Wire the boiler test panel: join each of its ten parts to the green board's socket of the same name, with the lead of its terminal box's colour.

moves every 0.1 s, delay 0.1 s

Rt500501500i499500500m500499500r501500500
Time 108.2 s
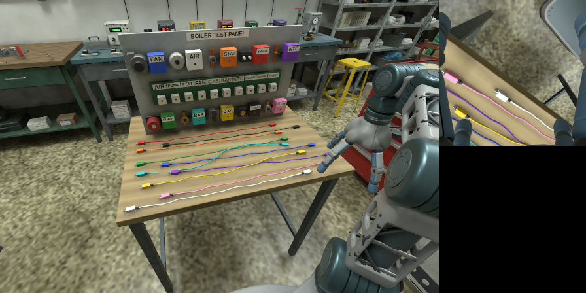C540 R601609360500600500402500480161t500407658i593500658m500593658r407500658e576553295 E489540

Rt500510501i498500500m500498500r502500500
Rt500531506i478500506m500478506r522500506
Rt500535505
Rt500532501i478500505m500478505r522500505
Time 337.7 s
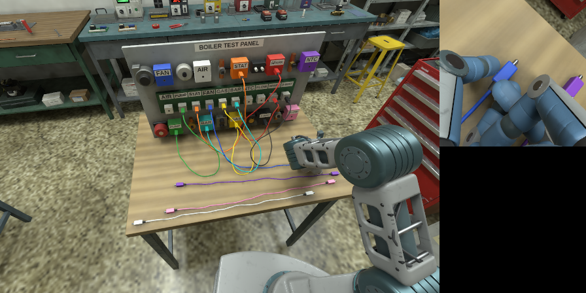C550 R603672373555576536526525407000t500471660i477500598m500486635r499500651e571571305 E509550

R500501500t500532482r504500497
Rt500532482r507500495
Rr510500492
Rr512500490
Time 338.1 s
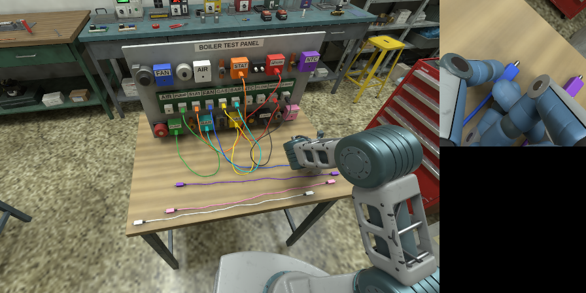C550 R603672373555575536526525407000t500474658i477500598m500486635r499500651e571571305 E509550

Rt500531482r514500489
Rr516500488
Rr516500487
hold
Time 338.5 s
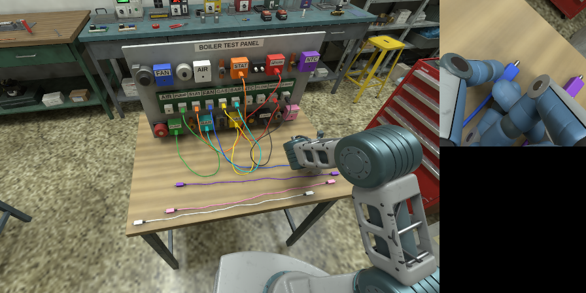C550 R603672373555576536526525407000t500474658i477500598m500486635r499500650e571571305 E509550

hold
R499490495
R497479490500499500500
R493471483500494500500
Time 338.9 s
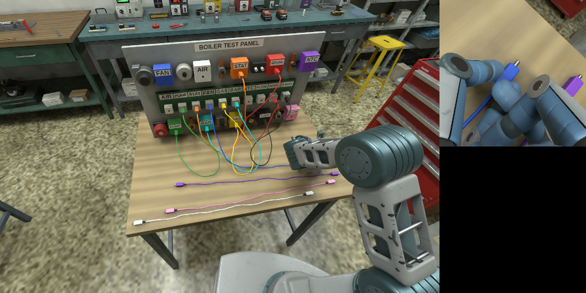C550 R603671372555576536526525407000t500474658i477500598m500486634r499500650e571570304 E509550

R489472478500488500500
R485476476500483500500
R483480477500481500500
R480484478499481501500
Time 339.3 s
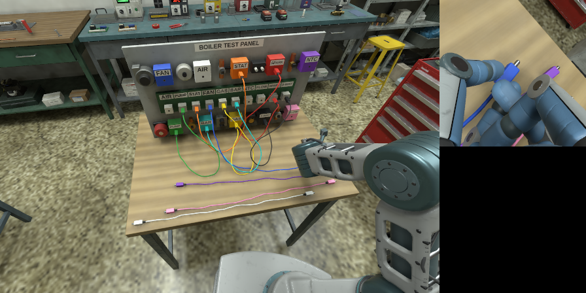C550 R600661366550575542537526411000t500474658i477500598m500486634r499500650e574560289 E509550

R479486478499481501500
R477488479499481501500
R476490481499481500500
R475491483500481500500
